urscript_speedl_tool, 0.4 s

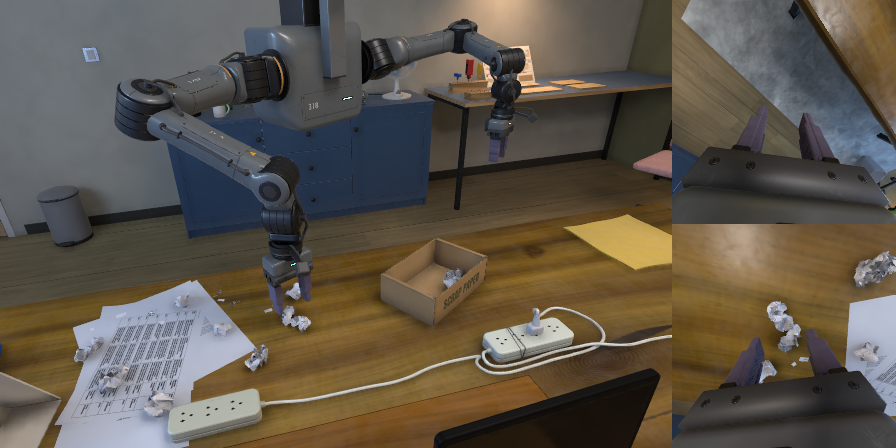R -122 567 753, 0 100 0, -79 0 -61, 60. L 506 447 1327, 0 100 0, -65 0 -76, 45. Base. Camera 624, -2 45 89, 100 4 0

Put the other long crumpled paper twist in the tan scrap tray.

speedl(in_tool([0.002, 0.005, 0.025, 0.00, 0.00, 0.00]), a=5) # right
rq_move(22) # right
speedl(in_tool([0.000, 0.000, 0.000, 0.00, 0.00, 0.00]), a=5) # left
rq_move(132) # left
set_base([0.000, 0.000, 0.000])
